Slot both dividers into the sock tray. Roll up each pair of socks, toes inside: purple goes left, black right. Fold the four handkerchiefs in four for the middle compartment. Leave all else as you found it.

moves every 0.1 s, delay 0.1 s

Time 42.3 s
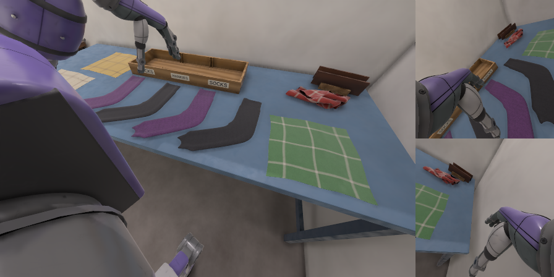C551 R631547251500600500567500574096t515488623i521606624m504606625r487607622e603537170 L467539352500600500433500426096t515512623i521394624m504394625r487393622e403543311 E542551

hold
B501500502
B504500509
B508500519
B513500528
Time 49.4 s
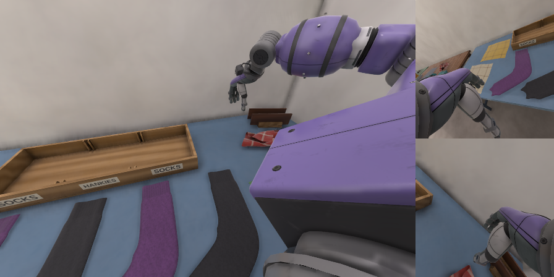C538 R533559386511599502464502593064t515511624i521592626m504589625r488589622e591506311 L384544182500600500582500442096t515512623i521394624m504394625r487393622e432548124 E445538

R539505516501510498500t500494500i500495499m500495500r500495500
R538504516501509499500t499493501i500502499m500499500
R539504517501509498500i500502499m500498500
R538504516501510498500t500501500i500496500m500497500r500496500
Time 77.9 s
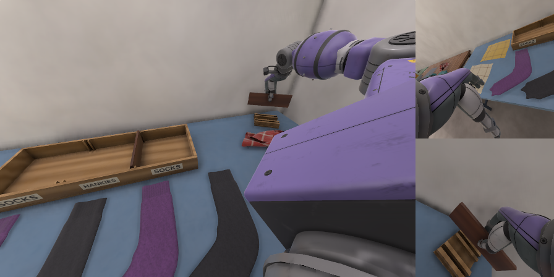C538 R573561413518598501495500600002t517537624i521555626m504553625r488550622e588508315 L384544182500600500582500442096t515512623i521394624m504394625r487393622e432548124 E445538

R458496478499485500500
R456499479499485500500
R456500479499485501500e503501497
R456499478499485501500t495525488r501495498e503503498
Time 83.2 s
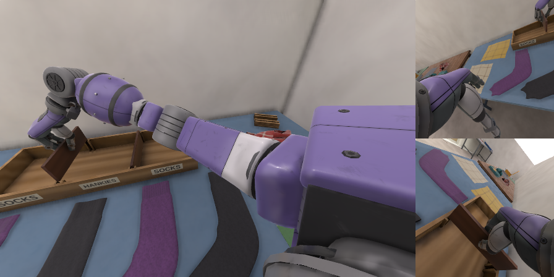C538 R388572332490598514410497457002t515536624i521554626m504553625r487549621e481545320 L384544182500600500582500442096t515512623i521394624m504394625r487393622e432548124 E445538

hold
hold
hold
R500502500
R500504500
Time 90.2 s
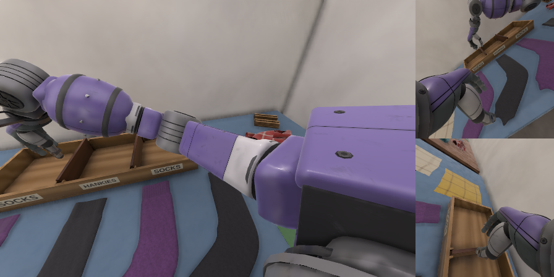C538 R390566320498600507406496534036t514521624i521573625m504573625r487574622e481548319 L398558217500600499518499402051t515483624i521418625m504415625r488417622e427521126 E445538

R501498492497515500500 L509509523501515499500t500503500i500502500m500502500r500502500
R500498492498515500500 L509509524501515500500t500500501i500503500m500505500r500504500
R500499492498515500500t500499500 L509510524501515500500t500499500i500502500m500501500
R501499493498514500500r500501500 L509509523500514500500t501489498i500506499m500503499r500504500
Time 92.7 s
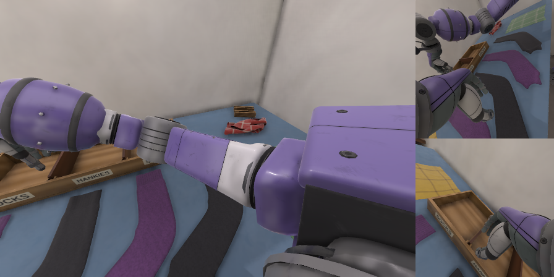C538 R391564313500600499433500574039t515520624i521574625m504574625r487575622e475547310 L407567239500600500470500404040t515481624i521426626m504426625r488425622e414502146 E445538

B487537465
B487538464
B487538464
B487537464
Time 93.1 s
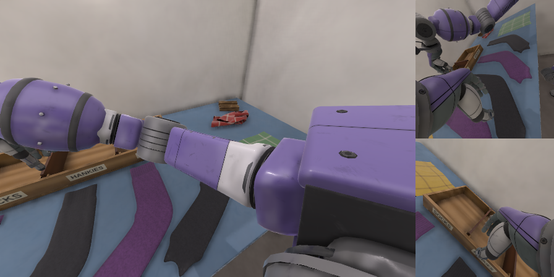C538 R391564313500600500433500574039t515520624i521574625m504574625r487575622e475547310 L407567239500600500470500404040t515481624i521426626m504426625r488425622e414502146 E445538

B487537465
B488535467
B489533469
B489531471
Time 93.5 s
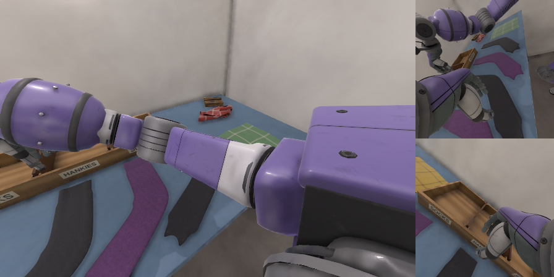C538 R391564313500600500432500574039t515520624i521574625m504574625r487575622e475547311 L407567239500600500470500404040t515481624i521426626m504426625r488425622e414502147 E445538

B490528473
B491525476
B492522479
B493518483
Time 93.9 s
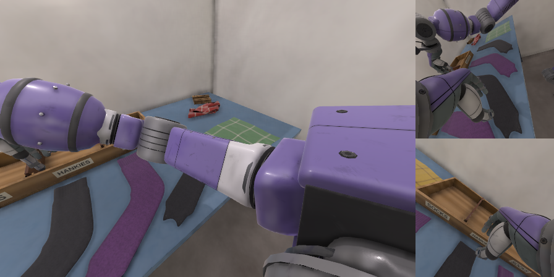C538 R391564313500600500432500574039t515520624i521574625m504574625r487575622e475547311 L407567239500600500470500404040t515481624i521426626m504426625r488425622e415502147 E445538

B495514486
B496510490
B498506494
hold
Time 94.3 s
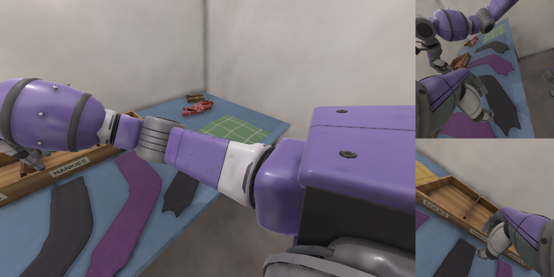C538 R391564313500600500433500574039t515520624i521574625m504574625r487575622e474547312 L407567239500600500470500404040t515481624i521426626m504426625r488425622e415502147 E445538

hold
hold
hold
hold
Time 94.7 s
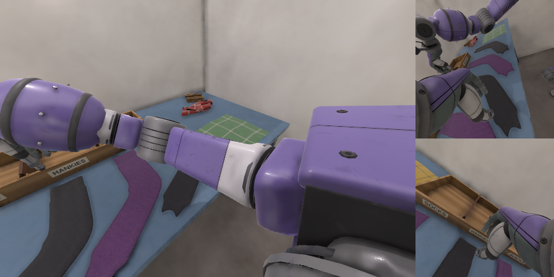C538 R391564313500600500433500574039t515520624i521574625m504574625r487575622e474547312 L407567239500600500470500404040t515481624i521426626m504426625r488425622e416502147 E445538

E503501
E519505
E548514
E583524
E613533
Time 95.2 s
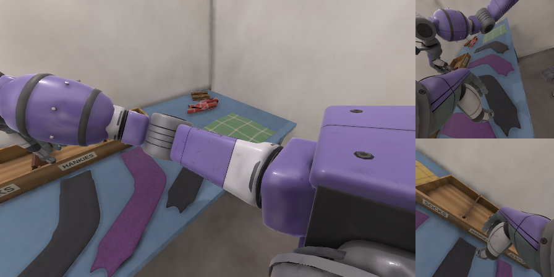C539 R401563325500600500441500581039t515520624i521574625m504574625r487575622e484546314 L409566249500600500460500408040t515481624i521426626m504426625r488425622e407501157 E452540

E630538
E633539
E624536
E601529
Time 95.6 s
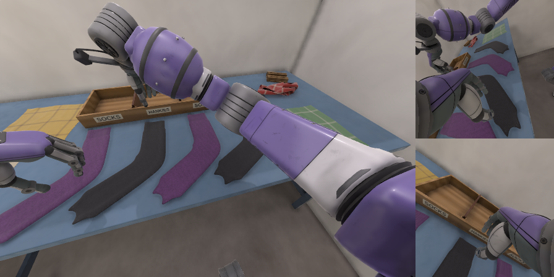C549 R465560364500600500492500600039t515520624i521574625m504574625r487575622e531543312 L433563296500600500418500443040t515481624i521426626m504426625r488425622e383498218 E483549

E566519
hold
hold
hold
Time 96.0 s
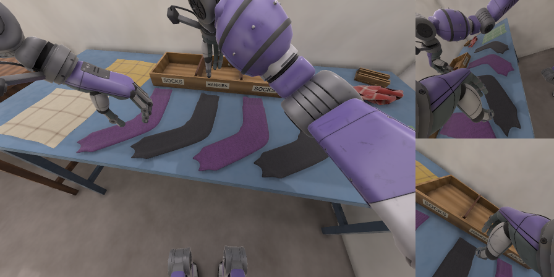C553 R505559370500600500521500598039t515520624i521574625m504574625r487575622e552542301 L454561313500600500405500469040t515481624i521426626m504426625r488425622e384496253 E500554

hold
hold
hold
R499506500 L499505500
R499513500 L499511499
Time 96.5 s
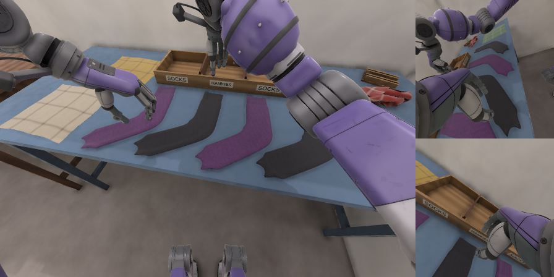C554 R506559370500600500522500598039t515520624i521574625m504574625r487575622e553542300 L455561314500600500405500470040t515481624i521426626m504426625r488425622e384497254 E500554

R498519500 L498517499
R497523500500499500500 L497520499
R496526500 L497521499
R497526500 L498522499
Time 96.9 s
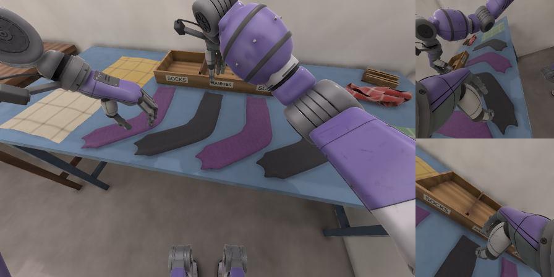C554 R505568370500600500521500598039t515520624i521574625m504574625r487575622e553548299 L454569313500600500405500470040t515481624i521426626m504426625r488425622e384500255 E500554

R498526500 L498523499500499500500
R498526500 L498524499
R499525500 L499523499
R499522500 L499521500
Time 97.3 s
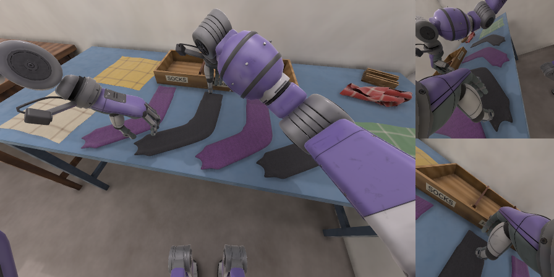C554 R504578370500600500521501598039t515520624i521574625m504574625r487575622e553552297 L453578313500600500405500469040t515481624i521426626m504426625r488425622e383502257 E500554

R500517500 L500516500
R500512500 L500512500
R501506500 L500506500
L500502500
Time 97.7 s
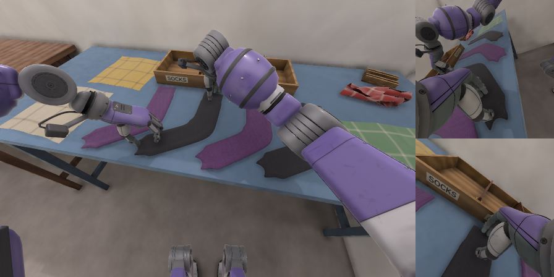C554 R504586370500600500521501598039t515520624i521574625m504574625r487575622e553556296 L453586313500600500405500469040t515481624i521426626m504426625r488425622e384504260 E500554

hold
hold
hold
R500501500 L500501500
R500502500 L500502500
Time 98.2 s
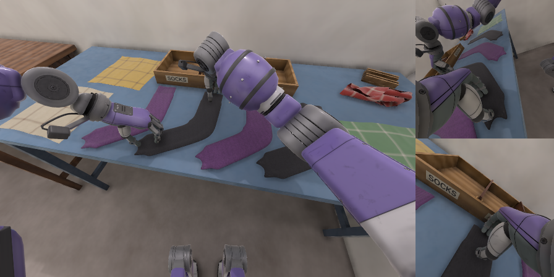C554 R504586370500600500521500598039t515520624i521574625m504574625r487575622e553556296 L453586313500600500405500469040t515481624i521426626m504426625r488425622e384505260 E500554

R500503500 L500502500
R500503500 L500502500
R500503500 L500503500
R500503500t500502500i500498500m500498500r501498500 L500503500t500498501i500502500m500502501r500502500
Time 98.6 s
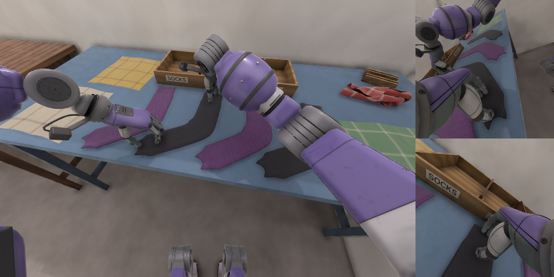C554 R504587370500600500521500598039t515520624i521574625m504574625r487575622e553557295 L453587313500600500405500469040t515481624i521426626m504426625r488425622e384505260 E500554

R500503500t500507499i500497500r501494500 L500502500t500496500i500503499m500501500r500506500
R500503500t501516497i499492499m501495499r500494500 L500502500t501486498i500508498m500503499
R500504499t502522494i499488497m501493498r500495500 L500503500t502477494i500514497m500507498r500505500
Rt501513497i500492499r500496500 Lt501479494
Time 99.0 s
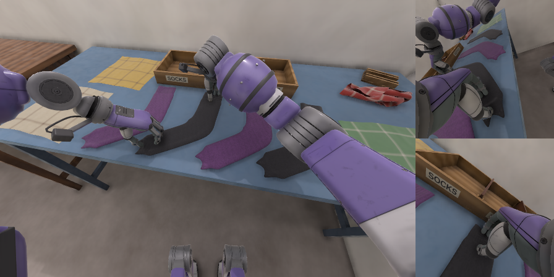C554 R504588370500600500521500598023t516530623i521568625m504570625r488569622e553557295 L453588313500600500405500469027t516472623i521431624m504428624r488431622e384505261 E500554

Rt500502500i500497500m500497500r500496500 Lt500492498i500507499r500504500
R500502500t499495502i500502501r500496500 L500502500t499503502i500501501m500502501r500505500
R500503500t499494502r500496500 Lt499507503i500499501r500505500
Rt499495502m500500501 L499502500t499507503i500498501r500504500
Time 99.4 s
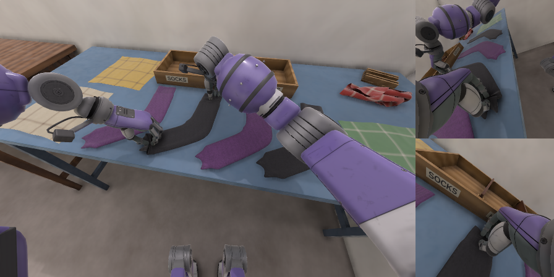C554 R504588370500600500521500598013t516536622i521563624m504565624r488563622e553558295 L453588313500600500405500469009t516462621i521440623m504435624r488437622e384505261 E500554

Rt499495502i500503501 Lt500505502i500498501r500503500
Lt500504501
R500504500t500495501i500503501m500502501r500502500 Lt500504501i500497501m500499501r500499500
Rt500493501i500505501m500504501r500505500 Lt500507501i500493501m500497501r500494500
Rt500491501i501506501m500505501r500507500 Lt500509501i500491501m500496501r500491500
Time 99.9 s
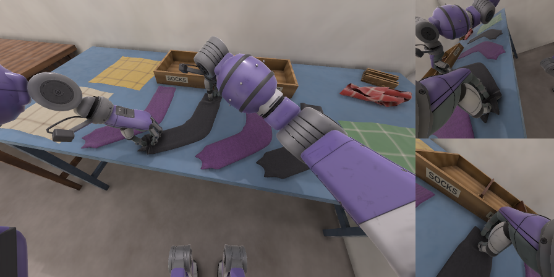C554 R504588370500600500521500598016t515533623i520563624m504564624r488563622e553558295 L453588313500600500405500469015t515467623i521439624m504435624r488439622e384505261 E500554

Rt500491501 Lt500508501
R500504500t500492501i501506501m499505501r500503500 L500503500t500507501i500493501m499496501
Rt500496501i500502501m499501501r500499500 Lt500502501i500498501m500500501r500501500
R500503500t500504500i500500501r500494500 Lt501493499i500501500m500501500r500505500
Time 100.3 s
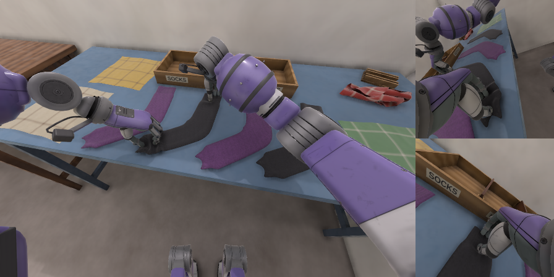C554 R504588370500600500521500598024t515528623i521566624m504567624r488569622e553558295 L453588313500600500405500469027t515474624i521432624m504432624r488431622e384505261 E500554

Rt501515497i500494499m500497500 L500503500t502482495i500507498m500504499
R500504500t502523492i499489497m501494498 L500502500t503473491i500512497m500506498
Rt502521492i499488496m501493498r500498500 L499502500i500511497m500506498r500502500
Rm500495499r500497500 Lt501488495i500508498m500505499r500502500
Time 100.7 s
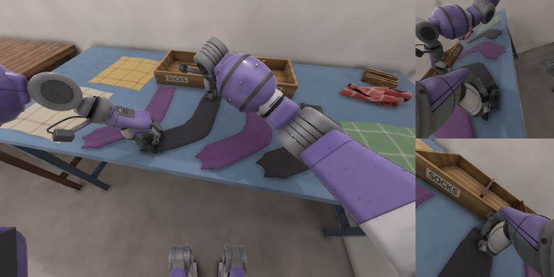C554 R504588370500600500521500598006t516541621i521560623m504564624r488563622e553558295 L453588313500600500405500469005t517458620i521439623m504436623r488435622e384505261 E500554

Rt501504499i500495499 L500502500t500492497r500503500
R500503500t500500501i500497500m500500501r500497500 Lt500494498r500503500
Rt500496502i500498500 Lt500498500i500504499m500501500r500503500
Rt500495503i500500501m500501501r500497500 Lt499502501i500502500m500500501
Rt500495503m500501501 L500503500t499501501i500503500r500502500
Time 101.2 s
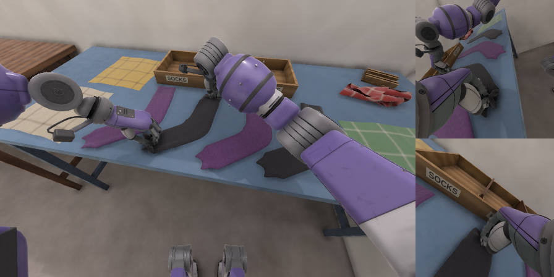C554 R504588370500600500521500598000t516545620i520557623m504559623r488559622e553558295 L453588313500600500405500469000t517455620i521440623m504440623r488440622e384505261 E500554

R500504499t499494502i501502501r500499500 Lt500496499i499505499m500502500
Rt499492503i501503502m500501502r500502500 Lt501492498i499506499m500503500
Rt500498501i500502501m500502501r500499500 L499503499t501486494i499510497m500504499r500501500
R500504500t501510497i500496499m500499500 Lt502485493i500511497m500505499r500502500
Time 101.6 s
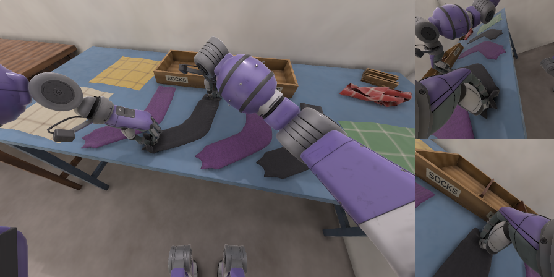C554 R504588370500600500521500598005t515538623i521558624m504559624r488559622e553558295 L453588313500600500405500469000t516455621i520441624m504442623r488441622e384506261 E500554

Rt502521492i500490496m500496498 L499503500t502485493
Rt502519491m500495498 Lt502485493i500512496r500502500
Rt502515493i499491497m500496499r500499500 Lt502484493i499513496m500504499r500502500
Ri499490496 Lt501483492i499513495
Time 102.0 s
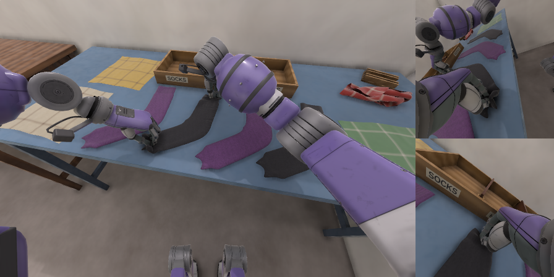C554 R504588370500600500521500598000t515549619i521556623m504556623r488557622e553558295 L453588313500600500405500469000t517455621i521441624m504444623r488443622e384506261 E500554

Rm500497499r500499500 L499502500i499514495m501504498
Rt503514493i499488496m500497499r500498500 L499503500t502482492m501504498r500501500
hold
Rt503515493m500497499 Lr500501500
Rr500499500 L500502500i500515494m500505498
Ri499488495m500497499 Lt502482491r500501500
Rt504516492r500499500 L500503500
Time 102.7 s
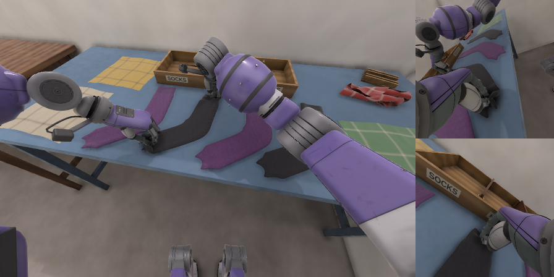C554 R504588370499600500521500598000t514549620i520555624m504554623r488554622e553558295 L453588313500600500405500469000t517454621i522441625m504445623r488446622e384505261 E500554

Ri500487495
Ri500487495
Rm500497499
hold
R500501500 L500499499
R500496500r500499500 L500494499
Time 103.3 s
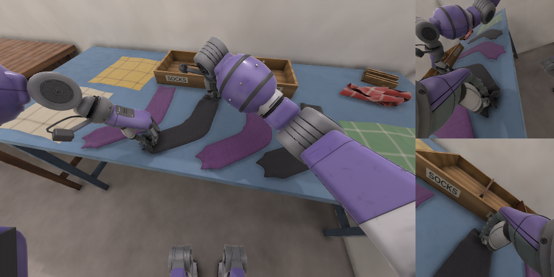C554 R504588370500600500521500598000t514549620i521555624m504553623r488553622e553558295 L453588313500600500405500469000t517454621i522441625m504445623r488446622e384505261 E500554

R500489500m501497499 L500488500
R501483499 L501482500
R502480498i499486494m501496498 L502480499
R503481497t500489505i500501501m500503502r500499500 L504481498
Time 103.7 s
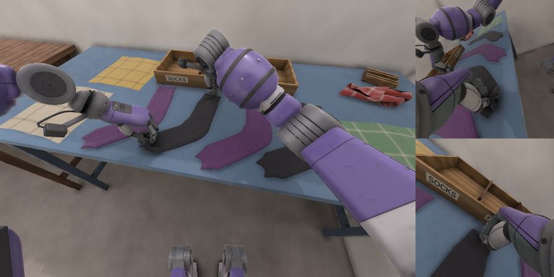C554 R504583369500600500521500598000t515550620i521555625m504553623r488552622e553555296 L453582312500600500405500469000t518454621i522441625m504446623r488446622e384503258 E500554

R502488498t500493505i499497501m500499502r500495500 L503488498
R501495499r500499500
Ri500494499m500496500
R500500500t502510496i500493497m500498498 L500500500
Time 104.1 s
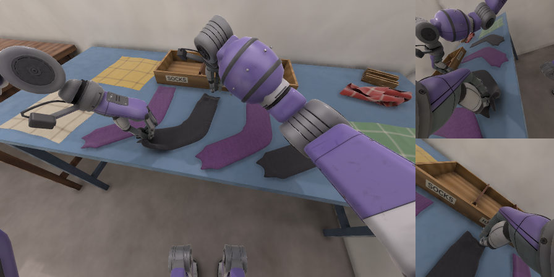C554 R505578369500600500521500598000t514543625i521554626m504553625r488550622e554554297 L454578312500600500405500469000t517454621i522441625m504446623r488446622e383502257 E500554

Rt502513495i499492497m500497498
Rt501504498i499497499m500500499 L500500500
Rt501503499m500499500
hold
R499500499t501501499i500498499m500500501r500501500
R498501498t501498499i500500499m500501500r500502500
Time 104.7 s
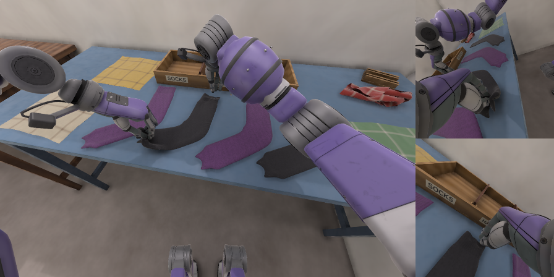C554 R505578369500600500521500598000t514544624i521553626m504552625r488551622e554554297 L454578312500600500405500469000t517454621i522441625m504446623r488446622e383502257 E500554

R497501497500501500500t501491500i500506500m500507500r500508500
R497501496500502500500t501496501i500502500m500502500r500503500
R497501496t501493501i500506500m500506500r500507500
R497501496500501500500t500497500i500502500m500502500r500503500
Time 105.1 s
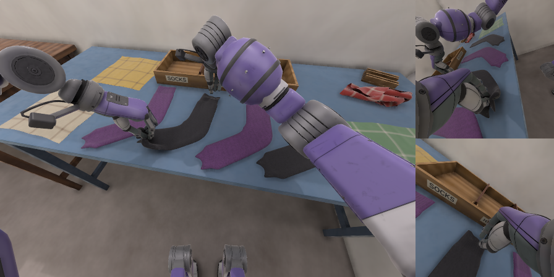C554 R504579367500600500523500597004t515538624i521556625m504556625r488556622e553555296 L454578312500600500405500469000t517454621i522441625m504446623r488446622e384502257 E500554

R496501496500501500500t500492500i500508500m500508500r500508500
R496501496500502500500t500498500i500502500m500502500r500502500
R497501496t500494500i500506500m500506500r500506500
R497501496500501500500t500498500i500502500m500501500r500502500
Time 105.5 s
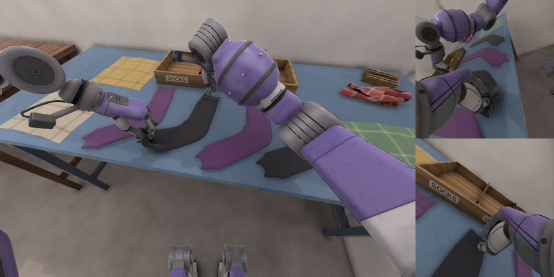C554 R502579365500600500525500597015t515532624i521562625m504562625r488562621e552555296 L454578312500600500405500469000t517454621i522441625m504446623r488446622e384502257 E500554

R496501496500501500500t500493500i500507500m500507500r500507500
R496501496500501500500t500498500i500501500m500502500r500501500
R496501496500502500500t500493500i500506500m500506500r500506500
R497501497t500498500i500501500m500501500r500501500
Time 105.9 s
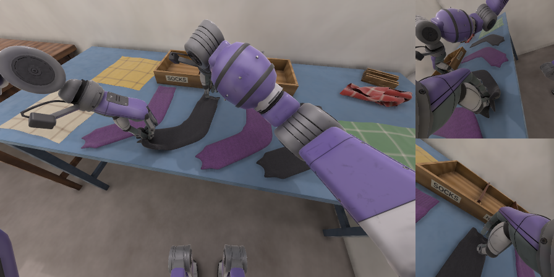C554 R501579364500600500526500596025t515527624i521567625m504567625r488567622e551556296 L454578312500600500405500469000t517454621i522441625m504446623r488446622e384502257 E500554

R497502497500501500500t500493500i500507500m500506500r500507500
R497502497500501500500t500498500i500502500m500502500r500502500
R497503496500501499500t500494500i500506500m500507500r500506500
R498504496500501499500t500499500i500501500m500502500r500501500
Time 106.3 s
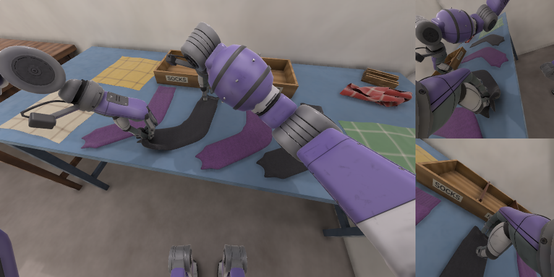C554 R499580362500600500528500596035t515522624i521572625m504572625r488573622e550557296 L454578312500600500405500469000t517454621i522441625m504446623r488446622e383502257 E500554

R498507497t500494500i500506500m500506500r500506500
R499509498t500498500i500501500m500501500r500501500
R499510498t500493500i500506500m500506500r500506500
R500509498t500494500i500506500m500505500r500506500
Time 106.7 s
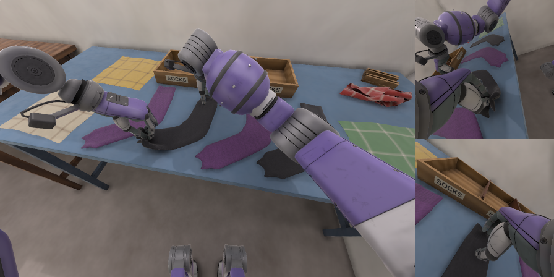C554 R498583361500600500529500596044t515517624i521577625m504577625r488577622e550558295 L454578312500600500405500469000t517454621i522441625m504446623r488446622e383502257 E500554

R500507498i500505500r500505500
R500505499
hold
hold
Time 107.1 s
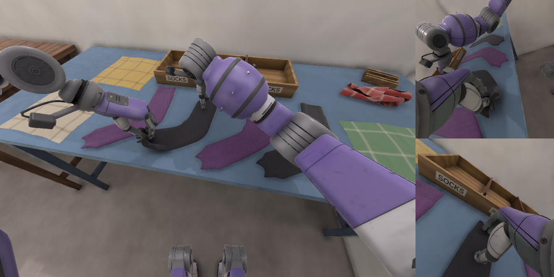C554 R498586360500600500529500596055t514512624i521582625m504582625r488582622e550560294 L454578312500600500405500469000t517454621i522441625m504446623r488446622e383502257 E500554

hold
R500501500
R500502500
R500504500
R500504500
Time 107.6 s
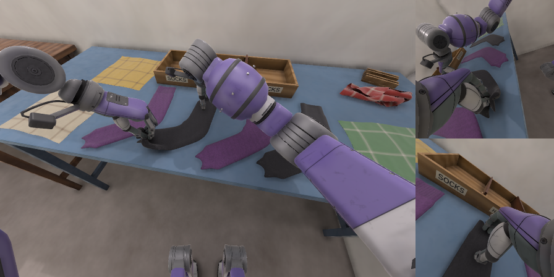C554 R498587360500600500529500596055t514512624i521582625m504582625r488582622e550561294 L454578312500600500405500469000t517454621i522441625m504446623r488446622e383502257 E500554

R500504500
R500504500
R500504500
R500505500t501500500
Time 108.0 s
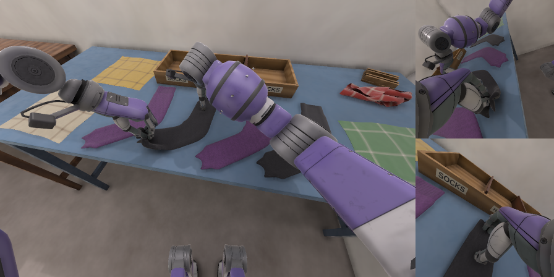C554 R498588361500600500529499596055t514511624i521582625m504582625r488582622e550561294 L454578312500600500405500469000t517454621i522441625m504446623r488446622e383502257 E500554

Rt501505500i500498500m500499500r500495500
Rt501514499i500493500m500497500r500494500
R500504500t502523497i500488499m500494500
Rt502526495i499486498m500493499r500497500
Rt502520495i499487498m500491499r500495500
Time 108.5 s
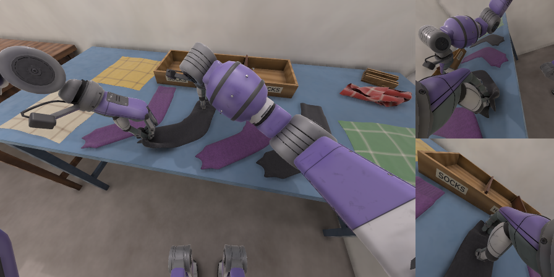C554 R498588361500600500529500596033t516527623i521573625m504577625r488577622e550561294 L454578312500600500405500469000t517454621i522441625m504446623r488446622e383502257 E500554

Rt500507499i500493499r500493500
R500503499t500499501i500497500
R500504499t499491503i500503501m500500501r500499500
Rt499485504i500507502m500503502r500503500
